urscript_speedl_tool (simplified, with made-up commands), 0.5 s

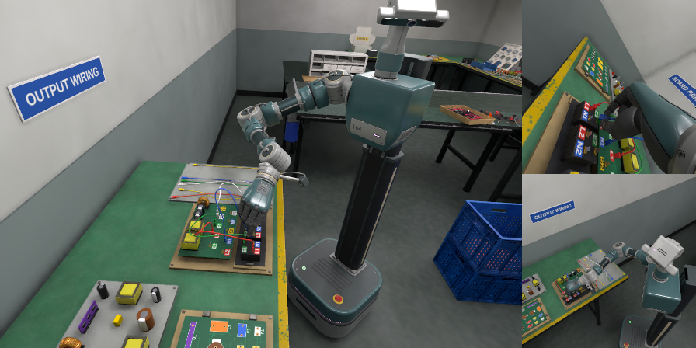R -4 538 550, -35 89 -31, -11 -37 -92, 0, tips 15 35 124, 16 56 125, 7 45 63, -10 42 56, -22 41 51. Base. Camera 1425, 3 54 84, 100 -5 0

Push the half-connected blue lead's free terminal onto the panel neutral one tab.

speedl(in_tool([0.020, -0.004, 0.024, 0.00, 0.00, 0.00]), a=5)
rq_move(255)
set_thumb([0.000, 0.000, 0.000])
set_index([0.000, 0.000, 0.000])
set_middle([0.000, 0.000, 0.000])
set_ring([0.000, 0.000, 0.000])
set_little([0.000, 0.000, 0.000])
set_base([0.000, 0.000, 0.000])
